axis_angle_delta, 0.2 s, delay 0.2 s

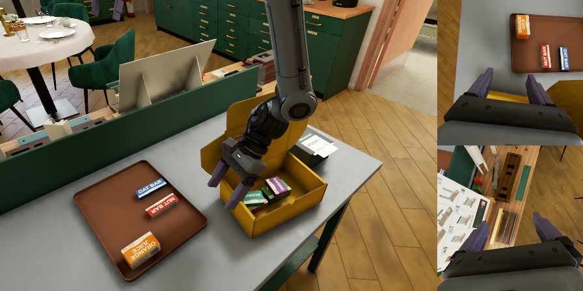R 571 -22 369, 20 46 -86, 95 -30 6, 94. L 39 605 127, 45 36 -82, 62 -78 0, 71. Base. Camera -7 1041 628, 10 -77 -63, -99 -13 0

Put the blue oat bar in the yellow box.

right position: 0.0 0.0 0.0
left position: 8.6 4.8 1.5; rotation: 0.03 -0.15 0.99 3.2
base: 0.0 0.0 0.0
